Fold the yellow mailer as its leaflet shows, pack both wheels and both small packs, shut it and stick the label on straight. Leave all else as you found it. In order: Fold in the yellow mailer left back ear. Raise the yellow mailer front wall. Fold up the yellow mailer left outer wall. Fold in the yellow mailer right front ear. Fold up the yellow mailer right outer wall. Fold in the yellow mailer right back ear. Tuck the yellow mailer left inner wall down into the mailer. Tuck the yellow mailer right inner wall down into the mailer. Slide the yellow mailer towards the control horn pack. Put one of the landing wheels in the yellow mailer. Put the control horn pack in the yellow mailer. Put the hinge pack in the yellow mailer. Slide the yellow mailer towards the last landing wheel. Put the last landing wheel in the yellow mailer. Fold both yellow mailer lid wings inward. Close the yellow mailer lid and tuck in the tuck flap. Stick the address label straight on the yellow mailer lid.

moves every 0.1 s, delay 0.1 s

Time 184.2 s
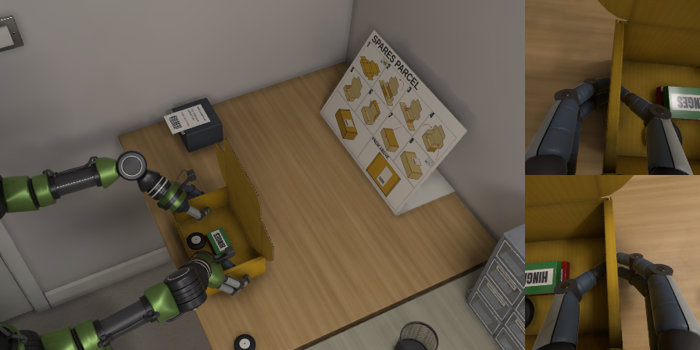C551 R484834442560575528542500409004t500490644i512512646m488512646e385786368 L460834494560575527542500409004t500511645i512490646m488490647e339786467

hold
hold
hold
R498497499t500507497i500494497m500492497 L499497499t500493497i500507498m500508497
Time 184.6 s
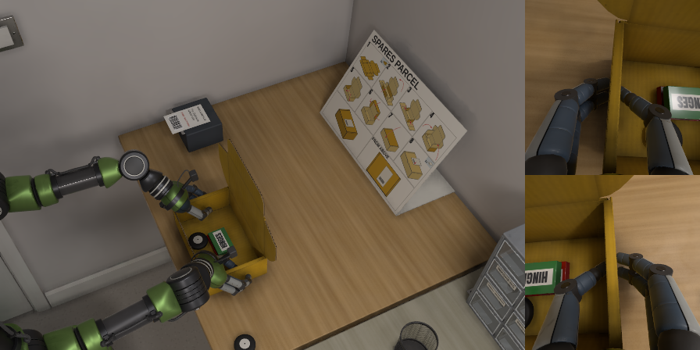C551 R485835442560575528542500409004t500490644i512512646m488511646e385786368 L461835494560575527542500409004t500511645i512490646m488490647e339786467

R499497499t500501500i500499500m500499500 L500497499t500499500i500501500m500502500
R500497499t500499500i500501500m500501500 L500497499t500501500i500499500m500499500
R499497498500501500500t500498500i500502500m500502500 L499497499t500502500i500498500m500498500
R499496498t500497500i500503500m500503500 L498497498t500503499i500497499m500497499
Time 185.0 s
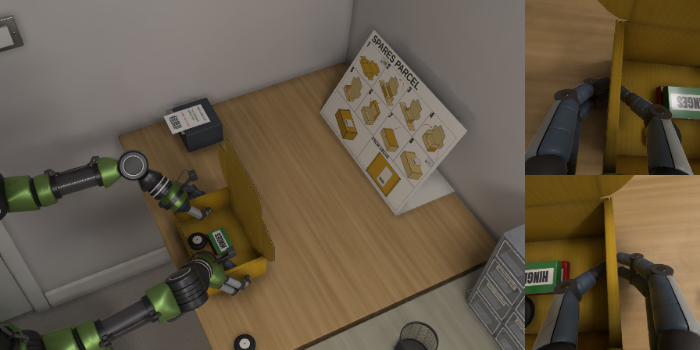C551 R485834442560575528542500409007t500489645i512514646m488513647e384786367 L461834494560575527542500409007t500513645i512488647m488488647e339786467

R497494497t500493500i500506500m500506500 L497495498t500506499i500494499m500493499
R491487495t500482500i500515500m500514500 L491488495t500516500i500486500m500485500
R483479491t500476500i500522500m500521499 L484479493t500514501i500486501m500486500
R476470488t500473500i500526500m500526499 L476470489t500509501
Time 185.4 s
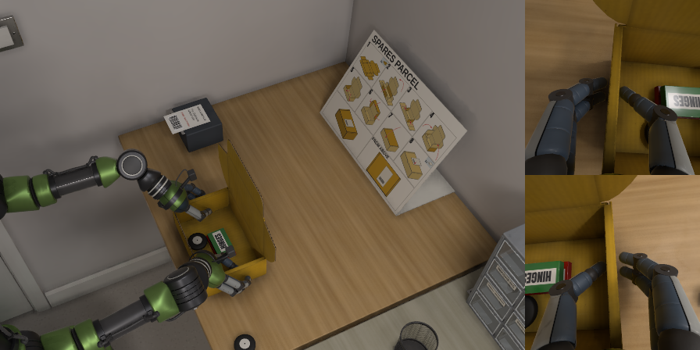C551 R484832442560575528542500409021t500481645i512520646m488519647e384786367 L461833494560575527542500409021t500520645i512482646m488482647e338786466

R470463486500500501500t500482500i500518500m500519500 L470463487
R467458483499501502500 L464456488m500499500
R468456480498501504500 L460451495
R482464477496503510500 L460452516
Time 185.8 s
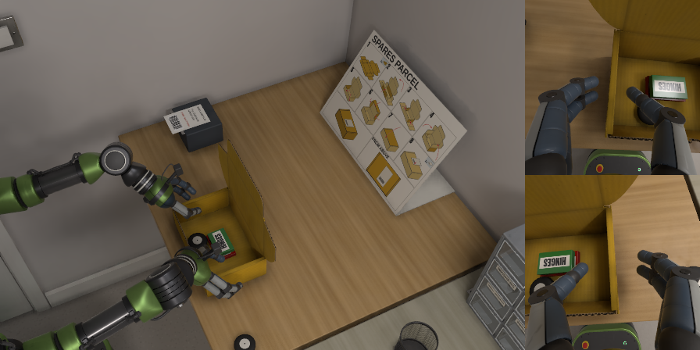C551 R476822437560576527542500409071t500456645i512544647m488543647e376786363 L452822490560575527541500409039t500528646i512472647m488472647e330786463

R500476473493505518500 L463457540501500499500
R519491466490508526500 L467464559
R531503456488510531500 L471469566501500499500
R536515443487510532500 L478477554
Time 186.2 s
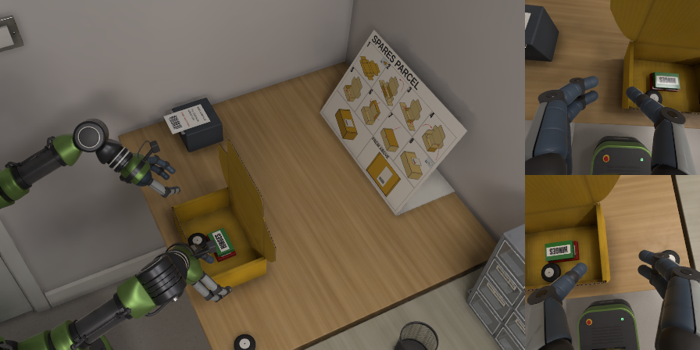C551 R473813429548585521538501407073t500455645i512544646m488544647e378786364 L440808498561575527541500409039t500528646i512472647m488472647e325786460

R536524433488509530500 L486485537
R532535433489507526500 L492492518
R526542440492506521500
R517534459494504514500 L498498502
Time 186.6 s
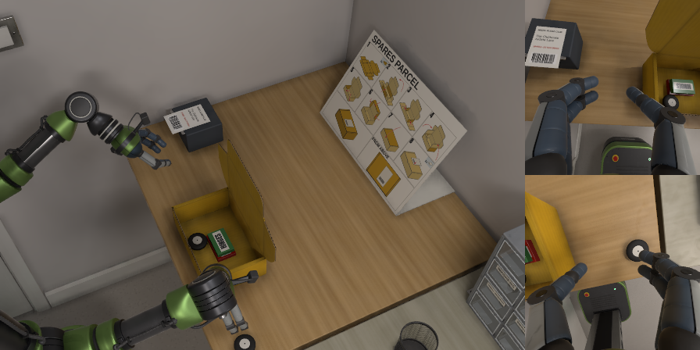C551 R484820411519598505528500404073t500455645i512544646m488544647e396784369 L435802513561574527541500409039t500528646i512472647m488472647e329786462

R508520477
hold
hold
hold
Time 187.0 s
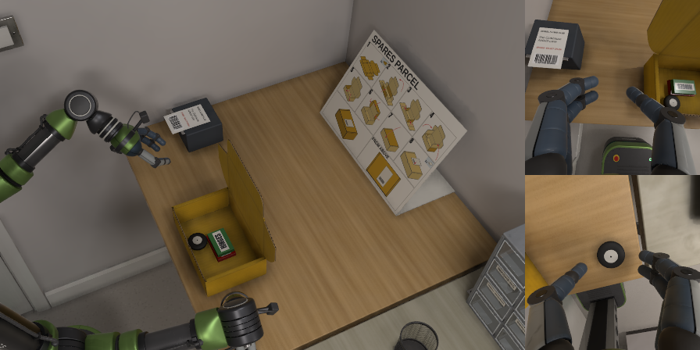C551 R488829400507600500525498403073t500455645i512544646m488544647e404783368 L435802513561574528541500409039t500528646i512472647m488472647e329786462

hold
R500510501t500509500i500491500m500492500
R500520502t500512500i500488500m500488500
R499526502t500512500i500488500m500488500
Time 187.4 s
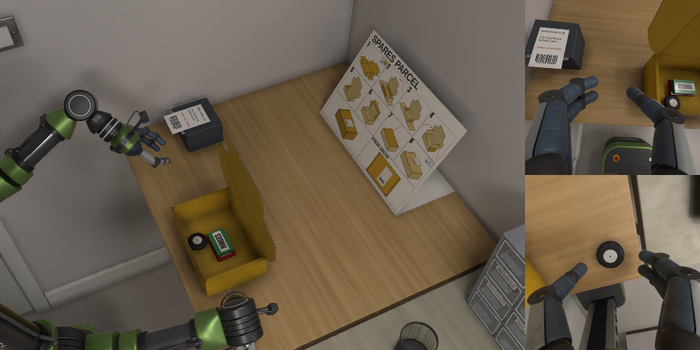C551 R488829400507600500525498403070t500456645i512543646m488543647e404783368 L434802513561574528541500409039t500528646i512472647m488472647e329786462

R499523501t500512500i500488500m500488500
R499515500t500502500i500498500m500498500
Rt500509499i500493499m500493499
Rt500505499i500497499m500497499
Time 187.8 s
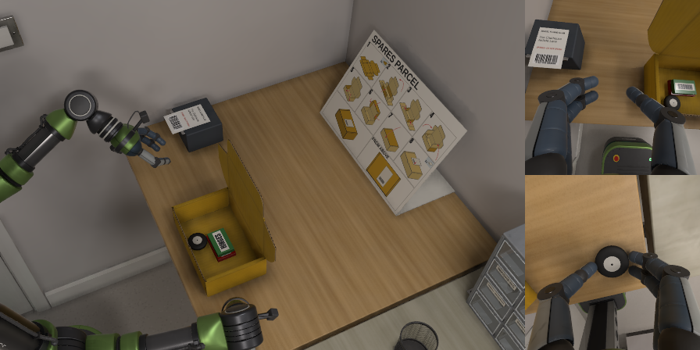C551 R488837401507600500525498403043t500469645i512530647m488530647e403783368 L434802513561574528541500409039t500528646i512472647m488472647e329786462

Rt500506499i500495499m500495499
Rt500507499i500494499
Rt500508498m500495499
Rt500509498i500493499m500494499
Ri500492499
Rt500510498i500491499m500493499
R499501499
Rt500512497i500490498m500492498
hold
Rt500514497i500489498m500491498
hold
R499493499t500515496i500488497m500489497
R499479499
R497462506501500498500t500517495i500486497m500488497
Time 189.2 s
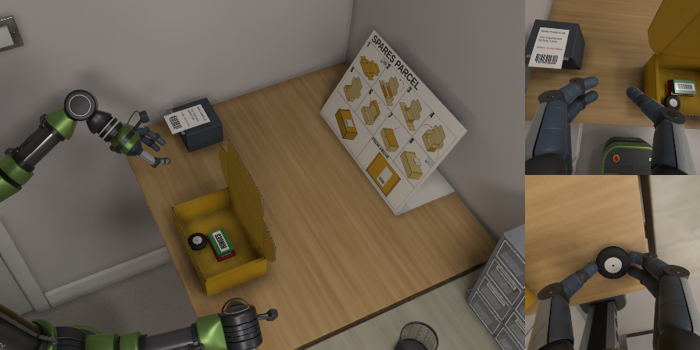C551 R488837401507600500525498403041t500471645i512529646m488528646e403783368 L434802513561574528541500409039t500528646i512472647m488472647e329786462

R492448517502499495500
R483447535504497489500t500518495i500485497m500487497
R474453553506495483500
R467463568507493481500
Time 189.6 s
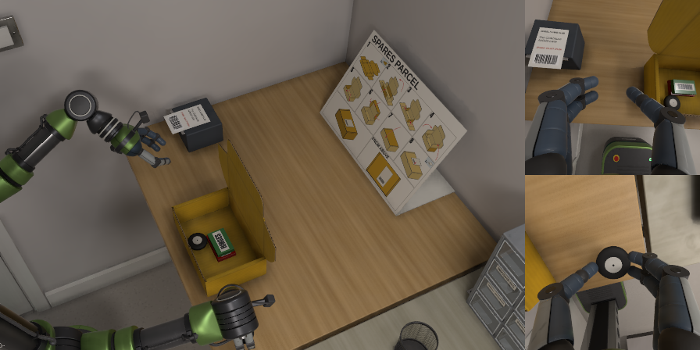C551 R486824405512599501526498403041t500471645i512529646m488528646e401783369 L435802513561574528541500409039t500528646i512472647m488472647e329786462

R463472577507492482500
R461480581506492486500i500484496m500486496
R460488582505492491500
R463503576502492498500
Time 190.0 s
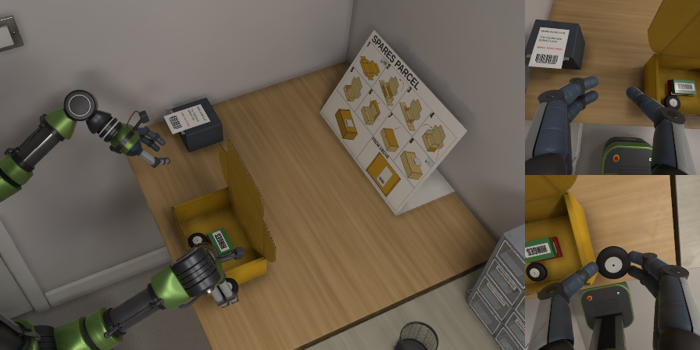C551 R476814428530595509533499406041t500471645i512529647m488529646e391785370 L434802513561574528541500409039t500528646i512472647m488472647e329786462

R470525564499493506500
R480545545496495512500
R490559526494497517500
R497558511493498517500
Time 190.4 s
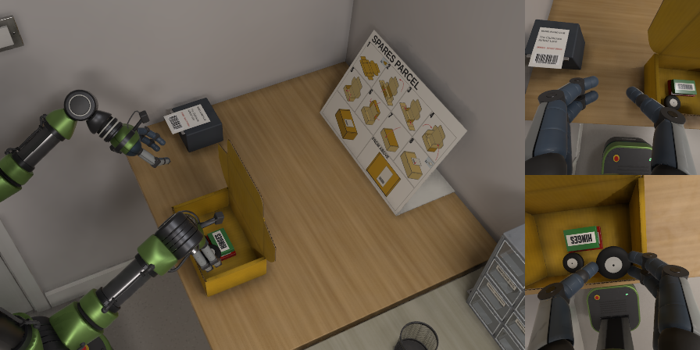C551 R466818449528595511540499408041t500471645i512529647m488528646e392785375 L434802513561574528541500409039t500528646i512472647m488472647e329786462

R500547503494499514500
R500530500496500509500
R499515499
R499506499500500502500
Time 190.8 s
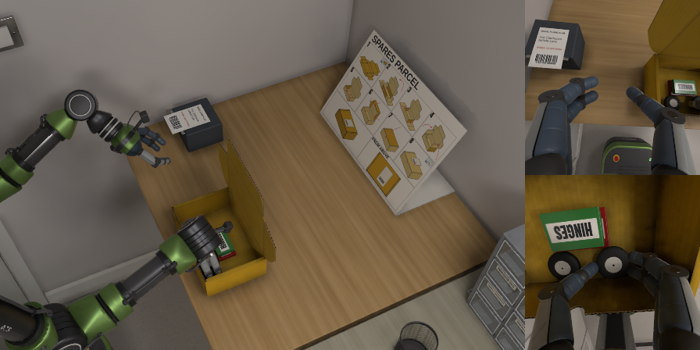C551 R465835452512599505541499409041t500471645i512529646m488528646e398783380 L435802513561574528541500409039t500528646i512472647m488472647e329786462

hold
hold
Rt500515496i500487497m500490498
R500500500500500500500t500510498i500491498m500493499
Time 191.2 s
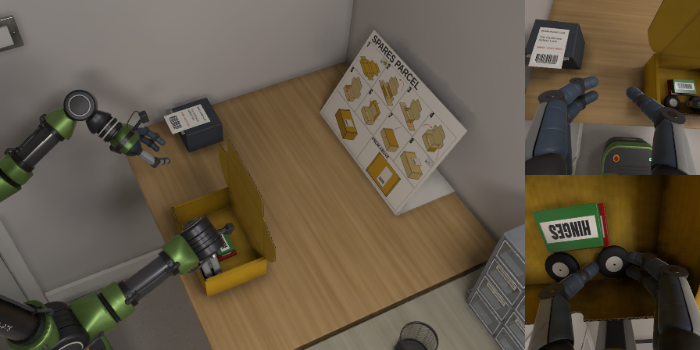C551 R465836453510599505541500409038t500472644i512528646m488527646e399782380 L434802513561574528541500409039t500528646i512472647m488472647e329786462

Rt500506499i500494499m500497500
Rt500502500i500497499m500499500
R499500499
R499499499
hold
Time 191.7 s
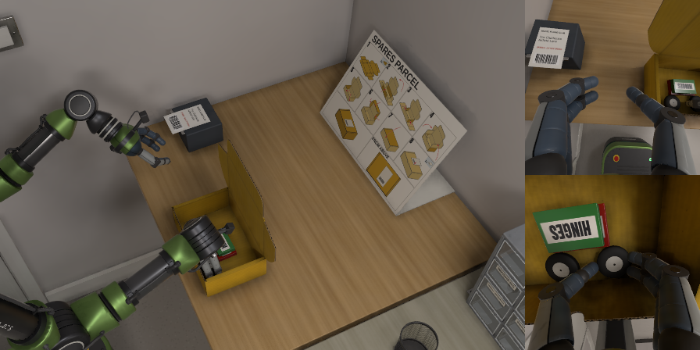C551 R465835453510599504541500409040t500471645i512529646m488528646e399782380 L434802513561574528541500409039t500528646i512472647m488472647e329786462

hold
R500500500t500505499i500496499m500497500
Lt500501500
R500501499t500502500i500498500m500499500 Lt500506500i500495500m500495500
R499503498t500499500i500501500m500500499
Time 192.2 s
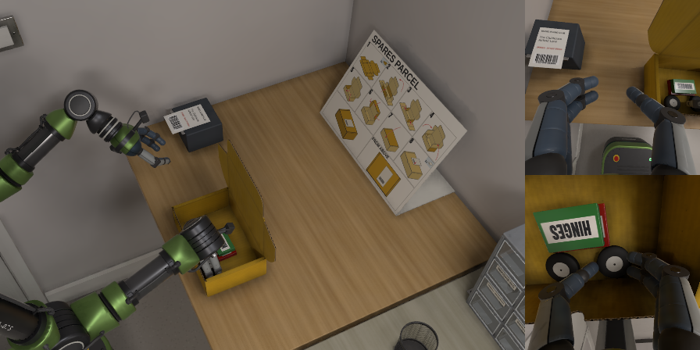C551 R465835453510599504541500409040t500471645i512528646m488528646e399782380 L434802513561574528541500409040t500529646i512472647m488472647e329786462

Rt500498500i500502500m500502500
Rt500497500i500503500m500503500
R498489498502500497500t500496500i500505500m500505501
R498469498504500491500t500491500i500510500m500510500 Lm500499500
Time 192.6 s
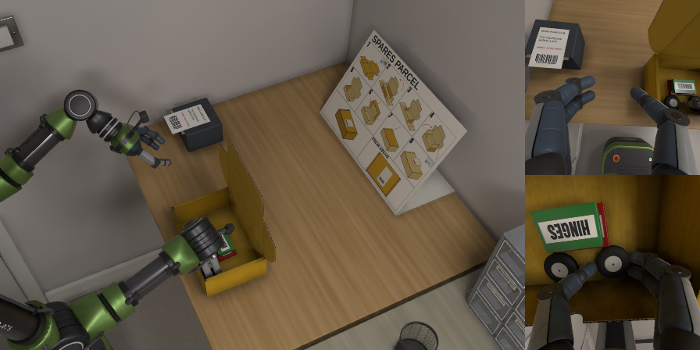C551 R465836452510599504541500409045t500468645i512531646m488530646e399782380 L434802513561574528541500409049t500534646i512468647m488468647e329786462

R498448497507500485500t500490500i500510500m500510500
R499437496509500480500t500493500i500507500m500507500
R503437489510500478500
R511444479511500476500
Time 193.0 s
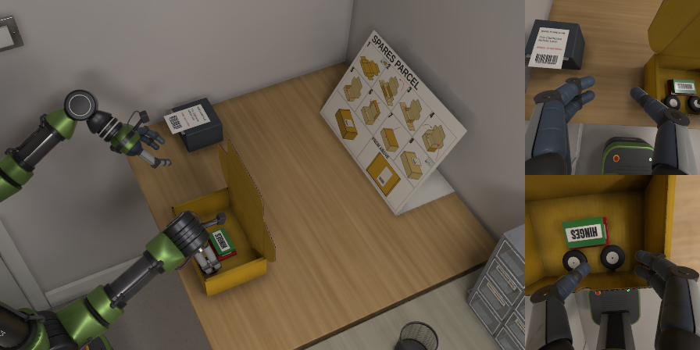C551 R465821452526596512541500409063t500459645i512540646m488539646e394784376 L434802513561574528541500409050t500534646i512467647m488467647e329786462

R519453462511500476500
R524460444510500477500
R524460436509499479500 L502498498500501499500
R523455438508497481500 L505496497500504499500
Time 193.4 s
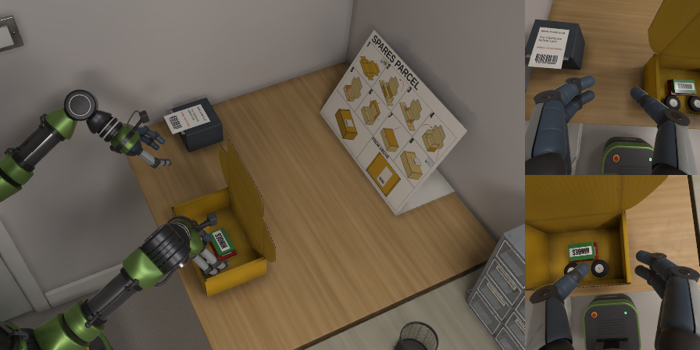C551 R471806440549584523542500409064t500459645i512540646m488540646e384786368 L434802513561574528541500409050t500534646i512467647m488467647e329786462

R526457457507487484500 L519489492501514499500
R531466482504473488500 L538479485503528498500
R537476504502460491500 L557469479504540497500
R540481515500453493500 L567464476505547497500
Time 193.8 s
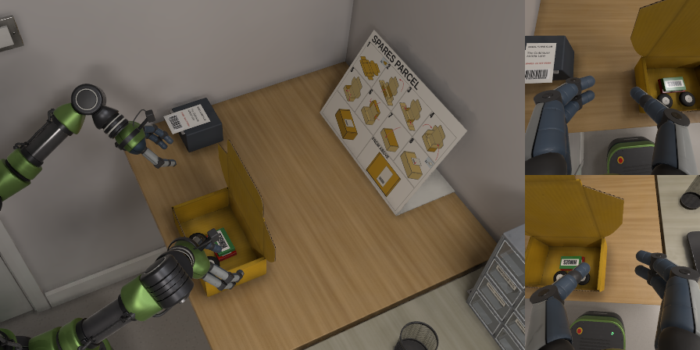C551 R480793428557573538556499417064t500459645i512540646m488540646e382786365 L441798510566573518525501403050t500534646i512467647m488467647e334786466

R533484515500460495500 L557468479504541497500
R520489509500474497500 L535479486502527498500
L513489492
hold
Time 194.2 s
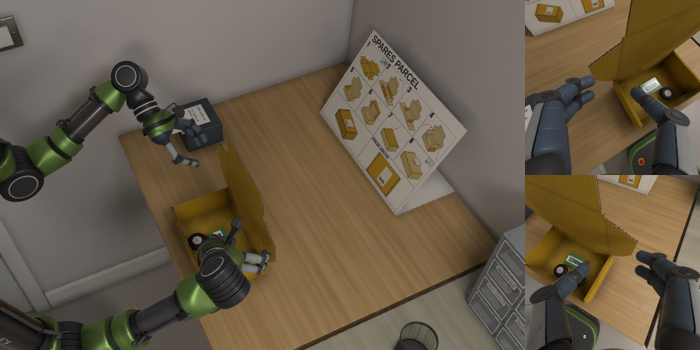C551 R490789433541570558584495446064t500459645i512541646m488540646e404782371 L459789504570571492484505401050t500534646i512467647m488467647e355782480

R497497499
hold
hold
hold
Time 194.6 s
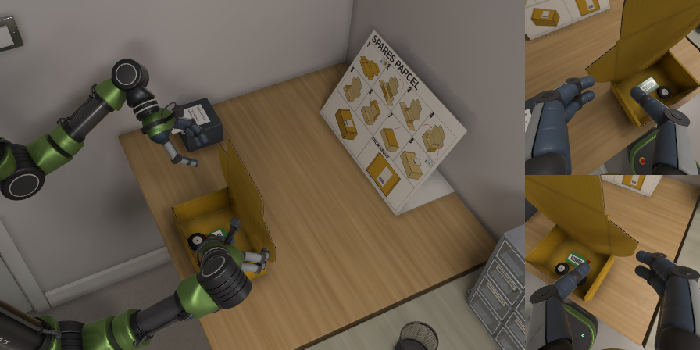C551 R489788433540570559585495448064t500459645i512541646m488540646e405782371 L459788503570570491482505402050t500534646i512467647m488467647e356781481

R501500500 L500500500
R500500500 L499500501
hold
hold
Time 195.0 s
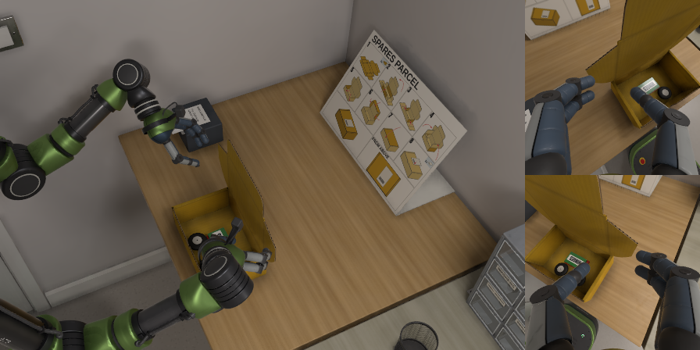C551 R490789433540570559585495448064t500459645i512541646m488540646e406782371 L459789503570571491483505402050t500534646i512467647m488467647e357781481

L500500500
hold
hold
R514501507497500502500t500505500i500495500m500495500 L514501505500500503500
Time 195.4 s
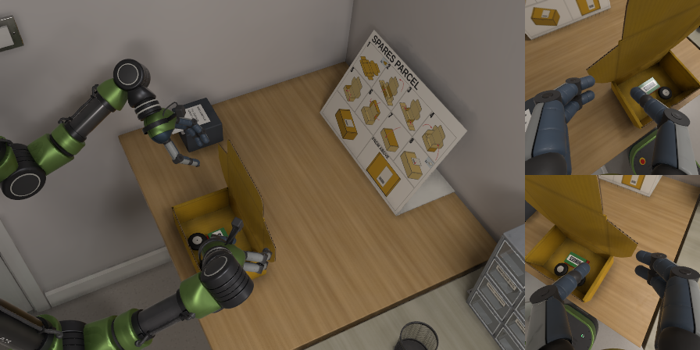C551 R490789433540570558585495448064t500459645i512541646m488540646e406782371 L459789504570571491483505402050t500534646i512467647m488467647e357781481

R527503515495499503500 L529502511501500505500
R536505524494499504500t500505500 L541505512501500507500
R534508528494499504500t500501500i500500501m500500501 L543507508501500507500
R521507525t500506499i500496500m500496500 L532507501
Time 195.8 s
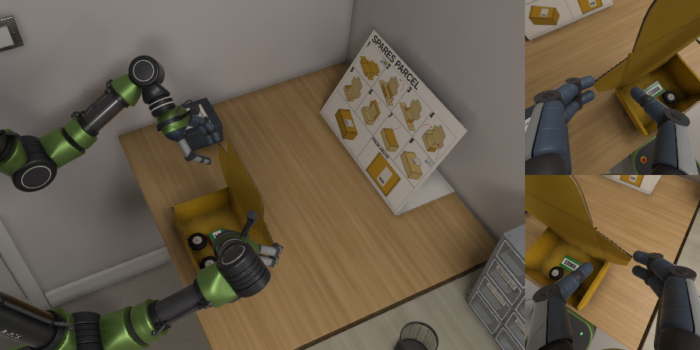C551 R498790438537574555586495449055t500464645i512536646m488535646e413779374 L468790507566574491482504402050t500534646i512467647m488467647e364778485

R508504518t500502500i500497500m500498500 L518504495
R499502512t500506499i500495499m500495499 L507502492500500501500
R495501508500502500500t500499500i500499500m500499500 L503501491500499500500
R494501505502508500500t500499501 L500500492499492499500
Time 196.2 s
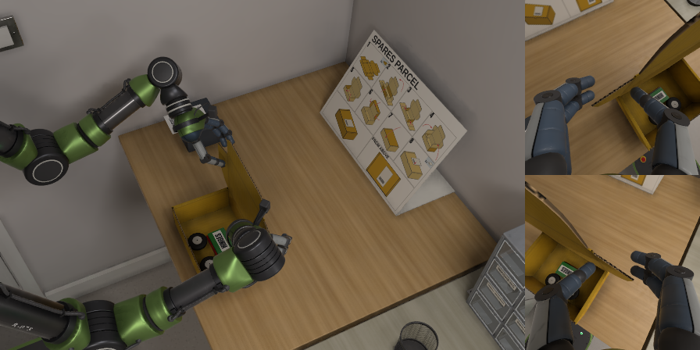C551 R502792444536577553586495449048t500468645i512533646m488532646e419776378 L475792505564576491482504402050t500534646i512467647m488467647e370775487

R493501503503516500500 L498501493498485498500
R492500501504522500500 L496500493498478497500
R491498500504525500500 L494499493497475497500
R490497499505526500500 L493498493497474496500
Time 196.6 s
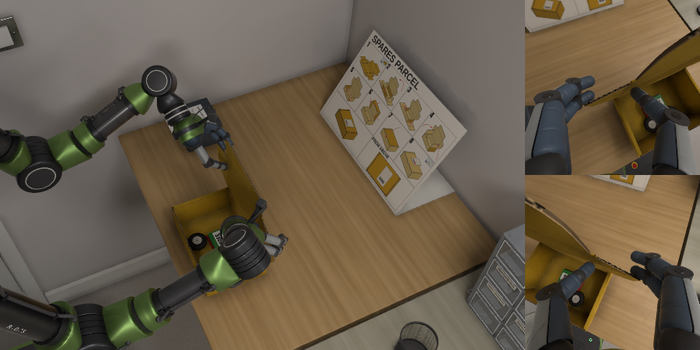C551 R500792445544575549576497435050t500466646i512533646m488533646e414778377 L475793503566575500498502400050t500534646i512467647m488467647e367777483

R490498500505526500500 L493498494497474496500
R491498501505526501500 L494498492496474497500
R490498502506525502500 L495498492495475498500
R490498503506525504500m500499500 L496498490493475498500m500502500
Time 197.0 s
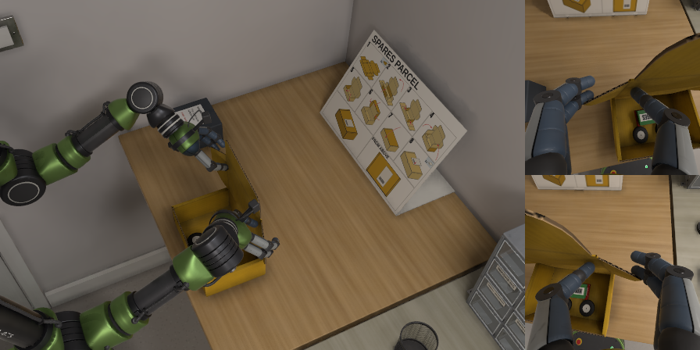C551 R498792445556574538555501417051t500466646i512533646m488534647e404782375 L473792502566574516526498403051t500534645i512467647m488466647e359781477

R489498503507525505500 L496497490492475498500
R489497505507525505500m500498500 L496497488491475498500
R488497507509524506500t500499499 L497497486490476498500m500503499
R487496511510523507500m500497500 L499497483488477497500
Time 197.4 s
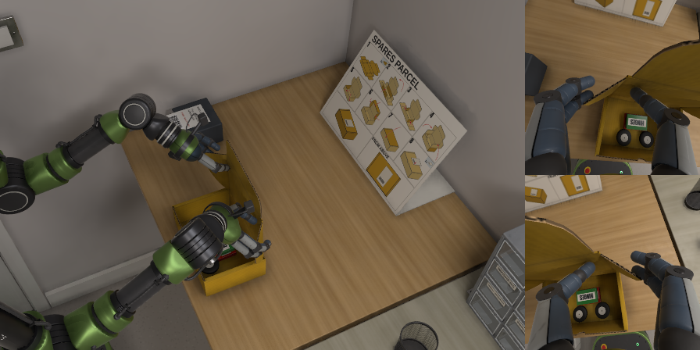C551 R495791446561575527530510405050t500466646i512533646m488535647e397784374 L472792499561575527551490415051t500534645i512467647m488465647e354783472

R486497513512521507500 L501496481487479496500m500504499
R489497511509515505500 L501497485490485496500
Rm500494499 L500498490494491497500m500506499
hold
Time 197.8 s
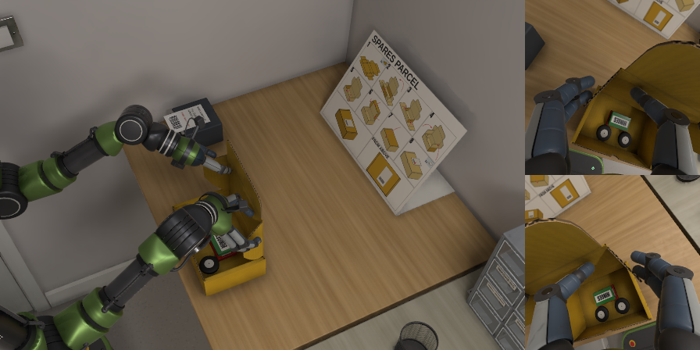C551 R491791449561576522509522403052t500465645i512533646m488536647e393784374 L472791494557576530567478429051t500534645i512467647m488464647e351784469

R498500501501501500500t500500501m500493499 Lm500507499
Rm500493499
hold
R499499500m500494499 Lm500506500
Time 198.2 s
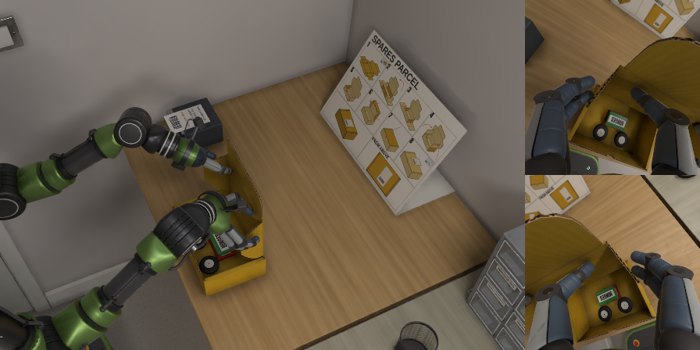C551 R491791449561576522507523403051t500465646i512533646m488534647e393785374 L472791494557576531568477431050t500534646i512467647m488466646e350784469

hold
hold
hold
Lm500505499
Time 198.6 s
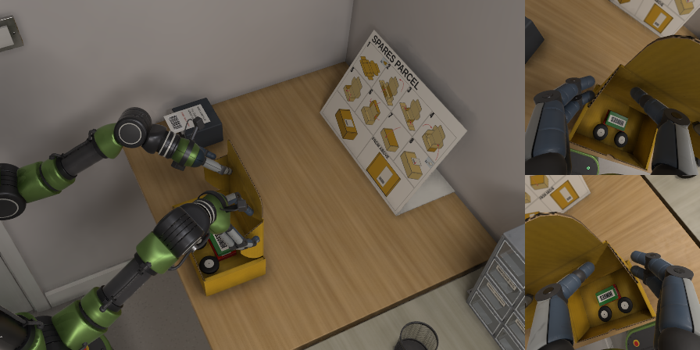C551 R491791449561576522507523403051t500465646i512533646m488533646e393785374 L472791494557576531568477431050t500534646i512467647m488468647e350784469

R498500500498498499500t500505500i500496500m500499500 L499500499502502501500t500495500i500506500m500502500
R496501500494494498500m500500501 L498501497506506504500m500501500
R494502500489490497500t500505499i500496500m500500501 L497502496510510506500t500495500i500506500
R493503501487488496500t500506500i500496501m500499500 L497503495512513507500t500495500i500506500m500501500
R493504501487487496500t500505500i500496500 L496504495512513507500t500495500i500506500m500501500
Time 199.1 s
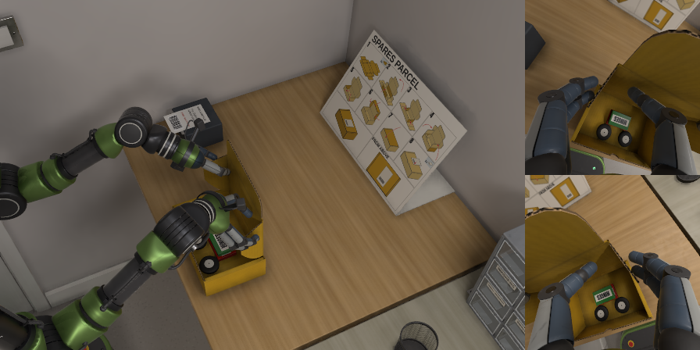C551 R490791449561576521512518402046t500470646i512530646m488535647e393784374 L471791493556576532565482426043t500530646i512473647m488467647e351784469

R494504500488487496500t500505500i500495500m500499499 L496503495511513507500t500495500i500506500
R495503499490489497500t500505500i500495500 L496502496509511505500t500495500i500501500
R496501498494491498500t500505500i500499500 L496501498505509503500t500495500i500501499
R497500498497494499500t500505500 L497501499502506502500t500495500i500502499
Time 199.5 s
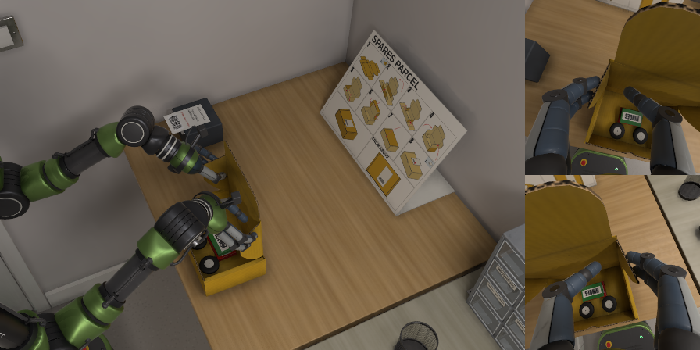C551 R489793449562576519528502404037t500477645i512527647m488535647e394784375 L470793492555576534554498416036t500523646i512475648m488466647e352784469

R498499498499495500500t500505500 L497500500500505501500t500495500
R498499498500496500500t500505500i500499500 L497500500500504500500t500495500i500502499
R499499498500497500500t500505500m500499500 L497500500500504500500t500495500
R499499498500498500500t500505500 L497500500t500495500
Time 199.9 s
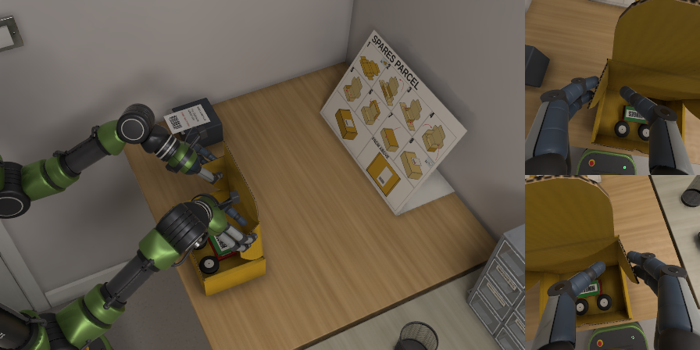C551 R488793449561576521533500406033t500482645i512528647m488535647e395784375 L470793492556577531549499413031t500518646i512474647m488466647e352784469

R499499498t500505500m500499500 Lt500495500i500501500
Rt500505500m500499500 L498499500t500495500
R499500498t500505500 L498499500t500495500
Rt500505500m500499500 Lt500495500
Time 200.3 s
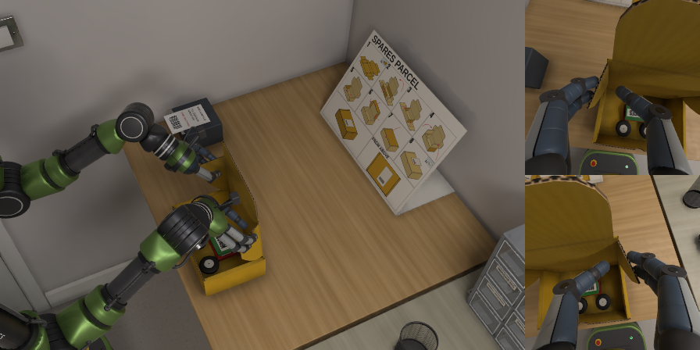C551 R488793448561576522534500406027t500488646i512528647m488536647e395784375 L469793492557577530547499412025t500512646i512473647m488466647e352784470

Rt500505500 Lt500495500
Rt500503499i500496499m500497500 Lt500494497i500507498m500507498
R499499500t500510494i500488497m500489498 Lt500486491i500515495m500516496
Rt500519487i500480493m500480495 Lt500478485i500523492m500524494
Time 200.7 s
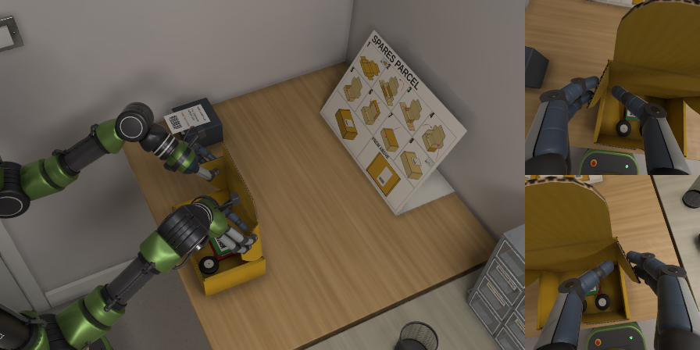C551 R488793448561576522534500406021t500493645i512527647m488536647e394784375 L469793492557577530547499412018t500506645i512474647m488467647e352784470

Rt500523483i500475491m500475493 Lt500480485i500522491m500522493
Rt500516489i500480492m500482495 Lt500485491i500521493m500517495
R498499501t500513493i500480493m500484496 Li500521492
R496499504500501500500 L500499497500499499500
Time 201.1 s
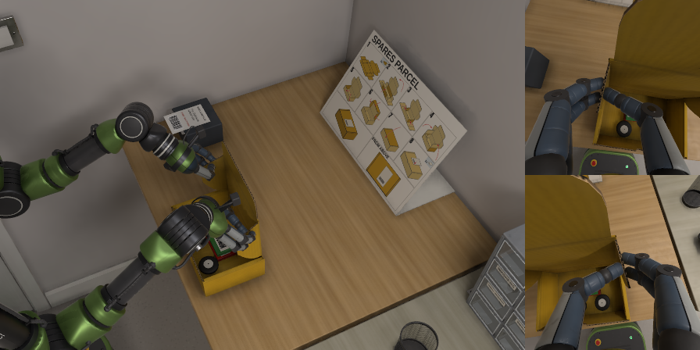C551 R488793448561576522534500406000t500507636i512519644m488523644e394784375 L469793492557577530548499412000t500494637i512482644m488479644e352784470

R495499507501502500500i500479492 L501500494500498499500t500485490i500522491m500517494
R493499509501504499500t500514491i500478491m500483494 L502500492500497499500t500485490m500518494
R493499510501504499500i500476491 L503500491500497499500
R492499511501504499500i500476490 L503500490500497499500
